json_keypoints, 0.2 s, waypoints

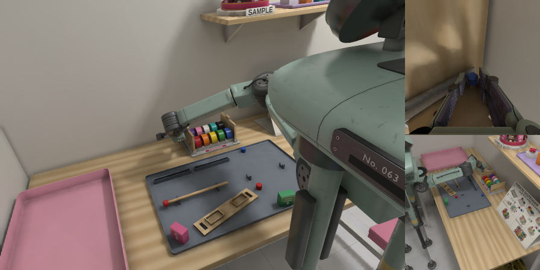R 887 217 50, 70 -20 -69, 71 6 70, 28. Base. Camera -148 392 668, 83 -23 -51, -30 -95 -7
{"arm": {"points": [803.1, 241.8, 132.1, 869.9, 215.8, 32.9, 903.6, 218.7, 66.3]}, "base": [0.0, 0.0, 0.000]}

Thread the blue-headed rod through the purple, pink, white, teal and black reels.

{"arm": {"points": [803.1, 242.0, 132.0, 867.4, 215.6, 30.5, 906.0, 218.9, 68.7]}, "base": [-0.1, -0.2, 0.000]}
